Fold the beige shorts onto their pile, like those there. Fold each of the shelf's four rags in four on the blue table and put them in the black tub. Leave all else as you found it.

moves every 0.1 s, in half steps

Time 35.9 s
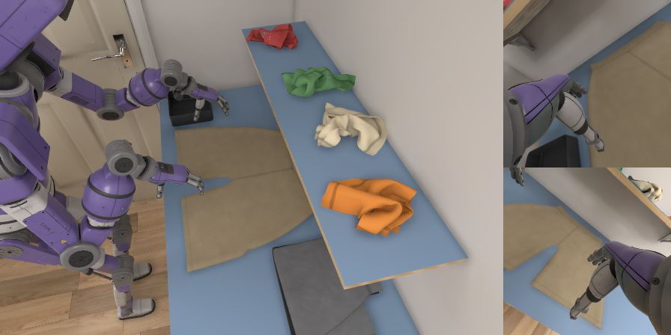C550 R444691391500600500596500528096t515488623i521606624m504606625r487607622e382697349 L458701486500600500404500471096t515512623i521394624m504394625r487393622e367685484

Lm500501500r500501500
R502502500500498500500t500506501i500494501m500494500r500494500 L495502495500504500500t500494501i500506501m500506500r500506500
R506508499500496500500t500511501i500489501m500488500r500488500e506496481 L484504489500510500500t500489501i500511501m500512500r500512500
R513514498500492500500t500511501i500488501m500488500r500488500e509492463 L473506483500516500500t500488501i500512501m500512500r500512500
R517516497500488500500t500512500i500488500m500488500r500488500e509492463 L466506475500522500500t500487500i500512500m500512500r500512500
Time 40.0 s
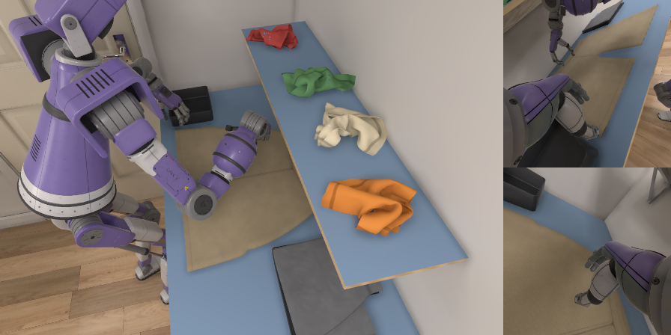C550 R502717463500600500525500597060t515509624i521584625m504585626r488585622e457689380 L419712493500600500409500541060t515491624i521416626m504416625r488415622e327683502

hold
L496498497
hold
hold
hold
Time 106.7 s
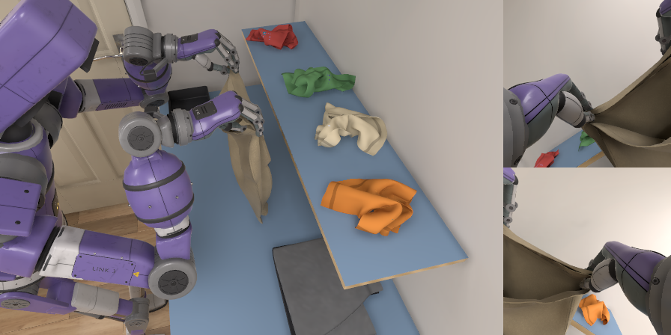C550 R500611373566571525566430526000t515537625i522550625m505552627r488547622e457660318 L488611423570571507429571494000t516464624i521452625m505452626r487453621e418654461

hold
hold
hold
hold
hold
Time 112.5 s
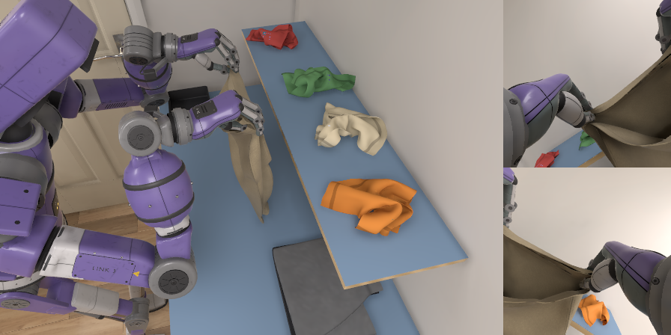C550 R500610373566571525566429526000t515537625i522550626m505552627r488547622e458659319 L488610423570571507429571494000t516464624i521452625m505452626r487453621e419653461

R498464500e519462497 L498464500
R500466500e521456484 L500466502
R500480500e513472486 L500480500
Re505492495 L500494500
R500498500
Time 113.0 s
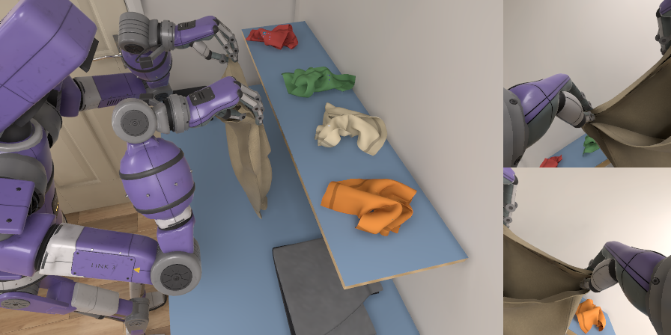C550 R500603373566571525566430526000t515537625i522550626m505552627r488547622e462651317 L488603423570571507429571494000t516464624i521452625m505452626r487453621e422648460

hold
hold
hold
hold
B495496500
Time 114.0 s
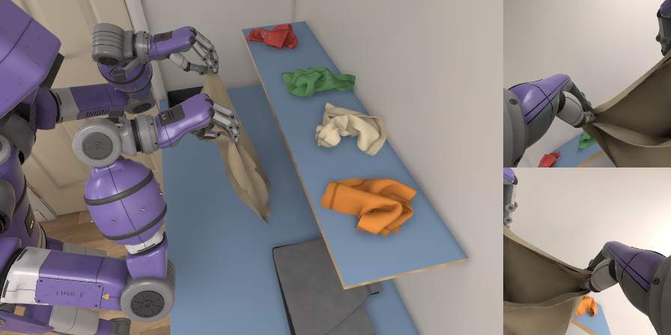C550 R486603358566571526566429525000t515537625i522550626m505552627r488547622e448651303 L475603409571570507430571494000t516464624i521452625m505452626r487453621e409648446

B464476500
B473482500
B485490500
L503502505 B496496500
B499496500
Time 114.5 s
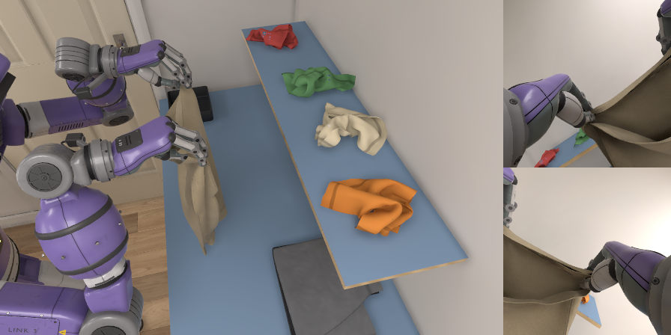C550 R476603347566570526566429525000t515537625i522550626m505552627r488547622e438651292 L464603398571570507430571494000t516464624i521452625m505452626r487453621e399648435

B498492500
B495486500
B492480500
B489475500
B488472500
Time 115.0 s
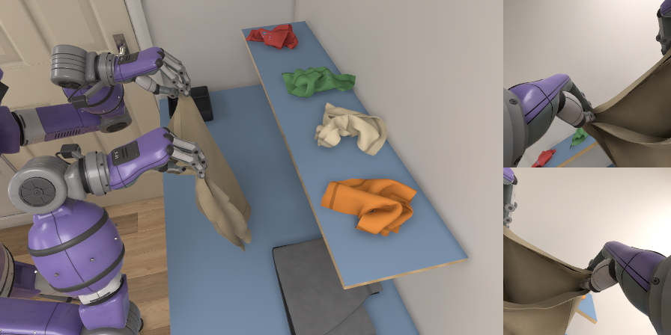C550 R475604339566571525566429525000t515537625i522550626m505552627r488547622e437651283 L463603390571570507430571494000t516464624i521452625m505452626r487453621e398648426

B488469501
B487466501
B486465500
B485464500
B485464500
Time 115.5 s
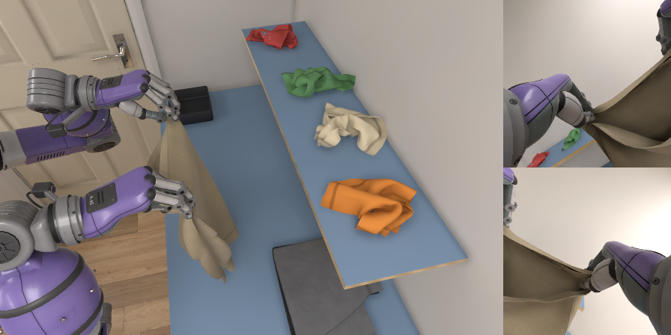C550 R472603319566571526566429525000t515537625i522550626m505552627r488547622e434651264 L460603370571570507430571494000t516464624i521452625m505452626r487453621e394648407

B486464500
B487466500
B487467500
B488470500
B489473500
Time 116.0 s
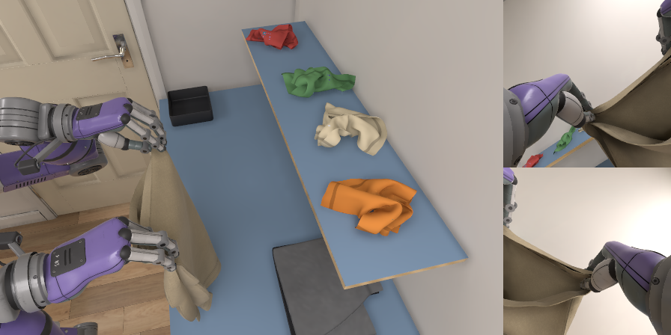C550 R469603299566571526566429525000t515537625i522550626m505552627r488547622e431651244 L457603350571570507430571494000t516464624i521452625m505452626r487453621e391648387

B490476501
B492480501
B494485500
B496490500
B498495500
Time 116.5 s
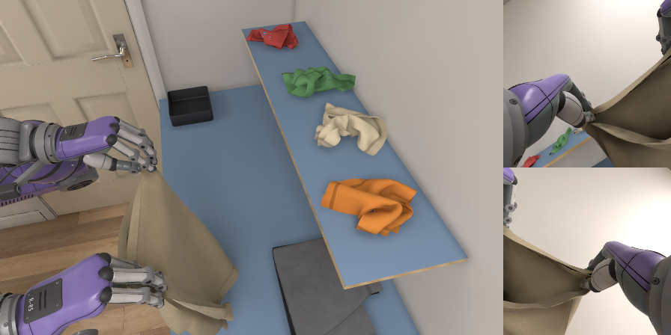C550 R467603289566571526566429525000t515537625i522550626m505552627r488547622e429651233 L455603340571570507430571494000t516464624i521452625m505452626r487453621e390648376

hold
hold
hold
hold
hold
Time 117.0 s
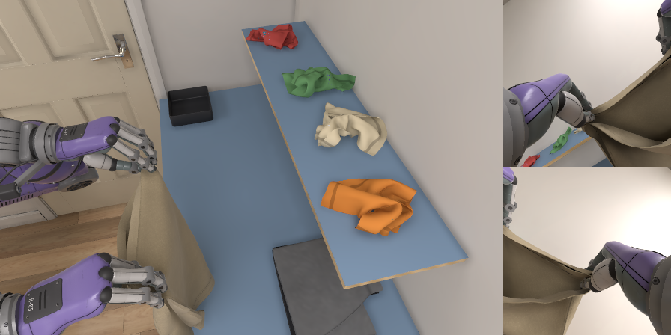C550 R467603289566571526566429526000t515537625i522550626m505552627r488547622e429651233 L455603340571570507430571494000t516464624i521452625m505452626r487453621e390648376

hold
hold
hold
hold
hold
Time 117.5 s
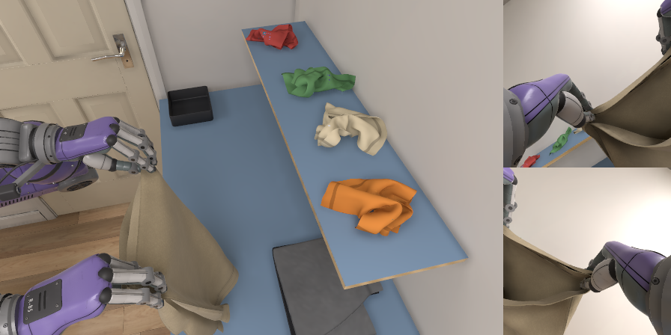C550 R467603289566571526566429526000t515537625i522550626m505552627r488547622e429651233 L455603340571570507430571494000t516464624i521452625m505452626r487453621e390648376

hold
hold
hold
hold
hold
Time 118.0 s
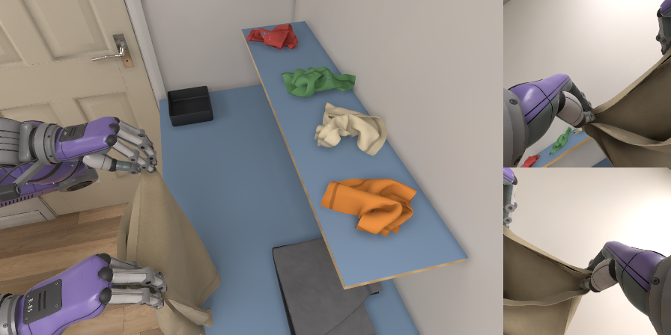C550 R467603289566571526566429526000t515537625i522550626m505552627r488547622e429651233 L455603340571570507430571494000t516464624i521452625m505452626r487453621e389648376

hold
hold
hold
hold
hold
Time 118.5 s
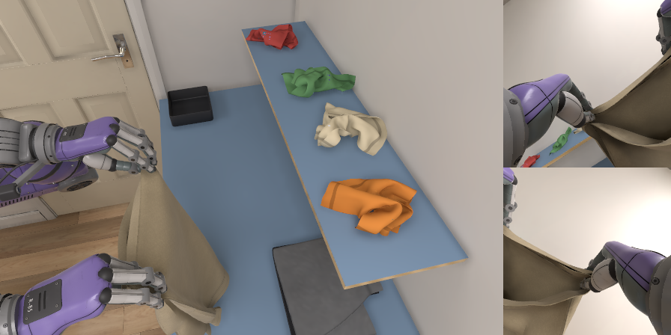C550 R467603289566571526566429526000t515537625i522550626m505552627r488547622e429651233 L455603340571570507430571494000t516464624i521452625m505452626r487453621e389648376

hold
hold
hold
hold
hold
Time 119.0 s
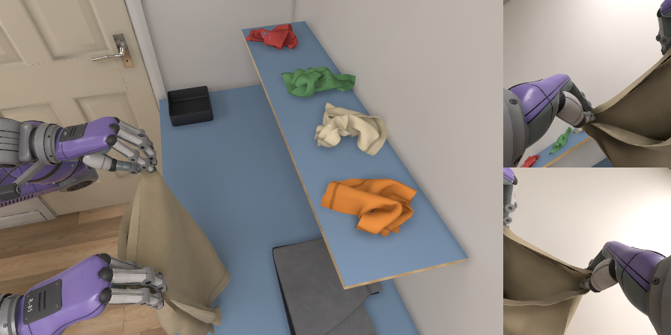C550 R467603289566571526566429526000t515537625i522550626m505552627r488547622e429651233 L455603340571570507430571494000t516464624i521452625m505452626r487453621e389648376

hold
hold
hold
hold
hold
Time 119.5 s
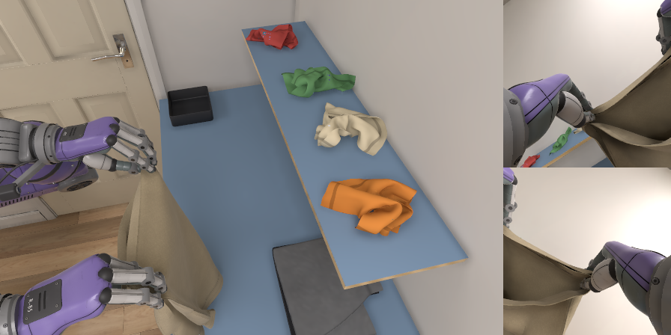C550 R467603289566571526566429526000t515537625i522550626m505552627r488547622e429651233 L455603340571570507430571494000t516464624i521452625m505452626r487453621e389648376

hold
hold
hold
hold
hold
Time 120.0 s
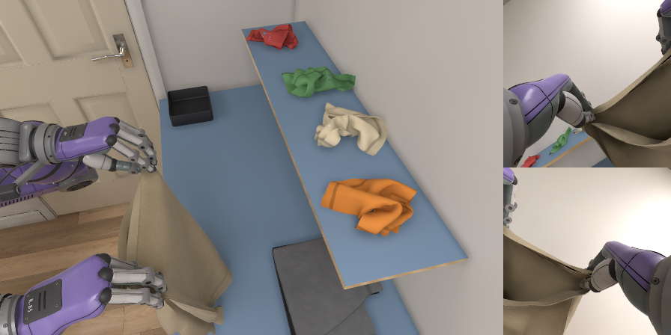C550 R467603289566571526566429526000t515537625i522550626m505552627r488547622e429651233 L455603340571570507430571494000t516464624i521452625m505452626r487453621e389648376

hold
hold
hold
hold
hold
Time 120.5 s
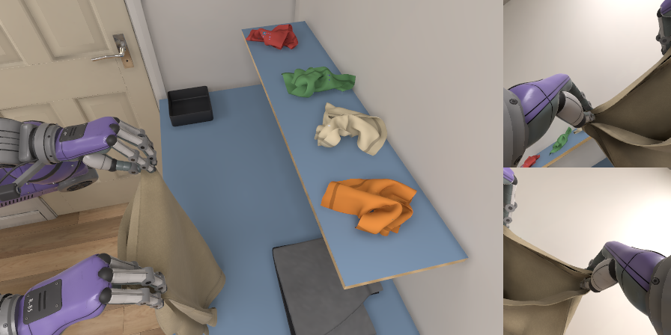C550 R467603289566571526566429526000t515537625i522550626m505552627r488547622e429651233 L455603340571570507430571494000t516464624i521452625m505452626r487453621e389648376

hold
hold
hold
hold
hold
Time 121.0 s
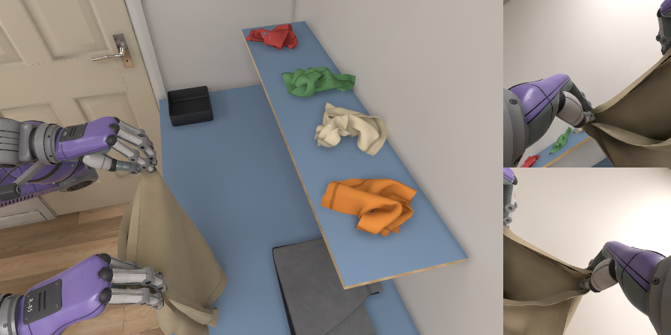C550 R467603289566571526566429526000t515537625i522550626m505552627r488547622e429651233 L455603340571570507430571494000t516464624i521452625m505452626r487453621e389648376

hold
hold
hold
hold
hold
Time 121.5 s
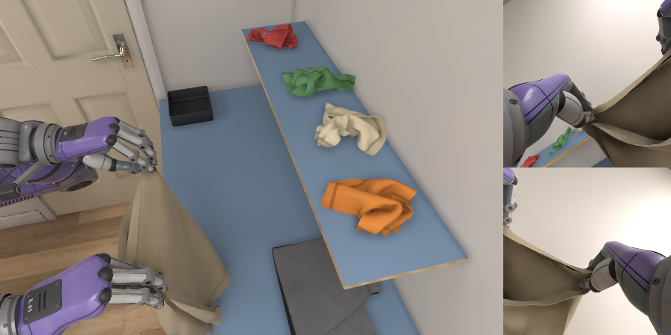C550 R467603289566571526566429526000t515537625i522550626m505552627r488547622e429651233 L455603340571570507430571494000t516464624i521452625m505452626r487453621e389648376

hold
hold
hold
hold
hold
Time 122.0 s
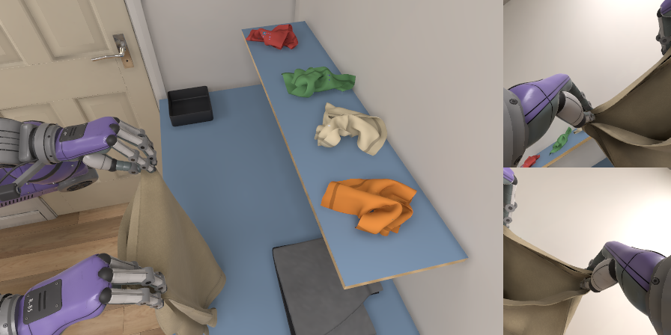C550 R467603289566571526566429526000t515537625i522550626m505552627r488547622e429651233 L455603340571570507430571494000t516464624i521452625m505452626r487453621e389648376

hold
hold
hold
hold
hold
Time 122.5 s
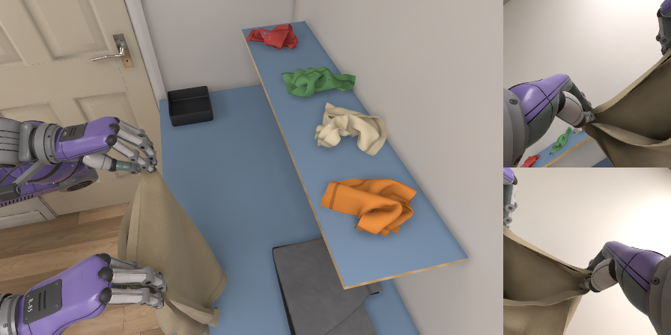C550 R467603289566571526566429526000t515537625i522550626m505552627r488547622e429651233 L455603340571570507430571494000t516464624i521452625m505452626r487453621e389648376

hold
hold
hold
hold
hold
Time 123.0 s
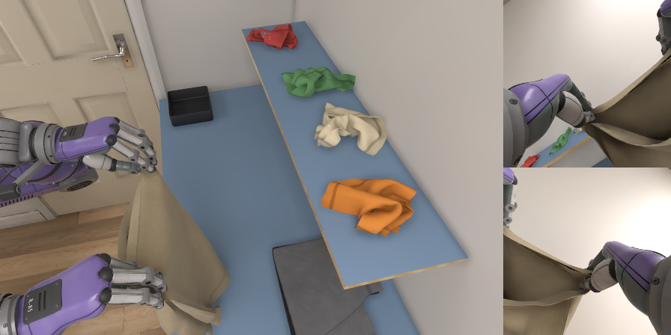C550 R467603289566571526566429526000t515537625i522550626m505552627r488547622e429651233 L455603340571570507430571494000t516464624i521452625m505452626r487453621e389648376

hold
hold
hold
hold
hold
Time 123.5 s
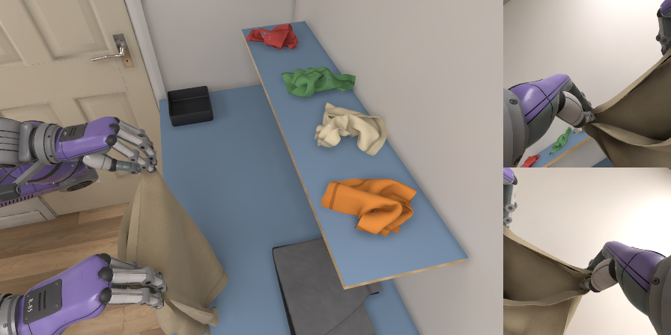C550 R467603289566571526566429526000t515537625i522550626m505552627r488547622e429651233 L455603340571570507430571494000t516464624i521452625m505452626r487453621e389648376

hold
hold
hold
hold
hold
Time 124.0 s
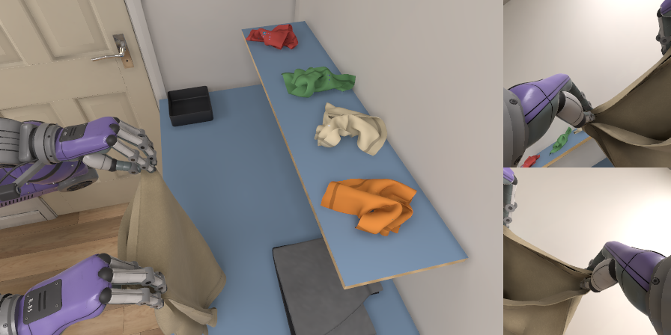C550 R467603289566571526566429526000t515537625i522550626m505552627r488547622e429651233 L455603340571570507430571494000t516464624i521452625m505452626r487453621e389648376

hold
hold
hold
hold
hold
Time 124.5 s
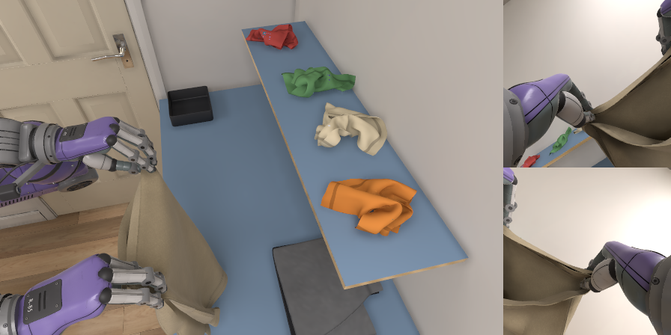C550 R467603289566571526566429526000t515537625i522550626m505552627r488547622e429651233 L455603340571570507430571494000t516464624i521452625m505452626r487453621e389648376

hold
hold
hold
hold
hold
